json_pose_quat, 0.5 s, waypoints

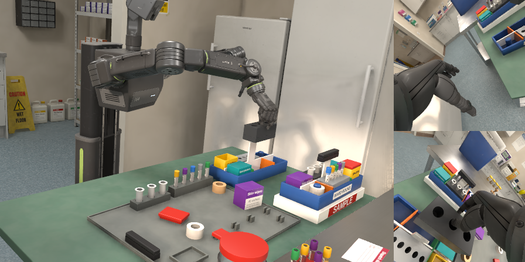R 652 -35 208, -4 1 -100, 97 -25 -4, 4, tips 14 28 104, 13 51 105, 5 38 53, -9 36 47, -19 36 42. L 456 360 229, 0 0 -100, -100 0 0, 81, tips 13 10 103, 18 -89 104, 3 -90 105, -11 -90 102, -24 -88 86. Base. Camera 1030 -1410 552, -41 87 -27, 89 44 9
{"right": {"position": [0.652, -0.035, 0.208], "rotation": [0.016, -0.792, -0.610, 0.015], "gripper": 0.004, "thumb": [0.014, 0.028, 0.104], "index": [0.013, 0.051, 0.105], "middle": [0.005, 0.038, 0.053], "ring": [-0.009, 0.036, 0.047], "little": [-0.019, 0.036, 0.042]}, "left": {"position": [0.456, 0.360, 0.229], "rotation": [0.001, 0.707, -0.707, 0.000], "gripper": 0.081, "thumb": [0.013, 0.010, 0.103], "index": [0.018, -0.089, 0.104], "middle": [0.003, -0.090, 0.105], "ring": [-0.011, -0.090, 0.102], "little": [-0.024, -0.088, 0.086]}, "base": [0.000, 0.000, 0.000]}

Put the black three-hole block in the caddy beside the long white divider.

{"right": {"position": [0.657, -0.013, 0.115], "rotation": [0.015, -0.811, -0.585, 0.012], "gripper": 0.000, "thumb": [0.016, 0.050, 0.095], "index": [0.017, 0.031, 0.096], "little": [-0.018, 0.036, 0.042]}, "left": {"position": [0.456, 0.359, 0.229]}}
